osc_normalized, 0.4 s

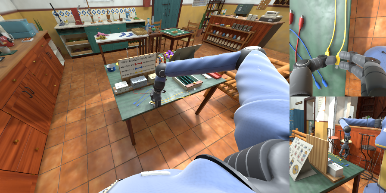R 665 -244 33, 17 2 -98, -98 -14 -18, 5, tips 0 -15 158, 15 12 160, -15 14 160. Base. Camera 134 -26 708, 67 -17 -72, -24 -97 0

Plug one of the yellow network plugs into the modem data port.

[0.022, 0.039, 0.045, 0.006, 0.014, -0.021, 1.00, 0.000, 0.000, 0.000, 0.000, 0.000, 0.000, 0.000, 0.000, 0.000, 0.000, 0.000, 0.000]
